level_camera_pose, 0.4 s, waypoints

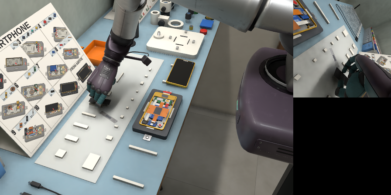R -149 656 717, -30 95 7, -26 -1 -97, 10, tips 17 29 107, 18 64 108, 6 44 65, -10 41 58, -22 41 52. Camera 674, 0 66 75, 100 -1 0
R463664429470595507474499403010t500500500i500500500m500500500r500500500l500500500

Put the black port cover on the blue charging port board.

R479658420470595508471499404000t501504498i501495498r500501499
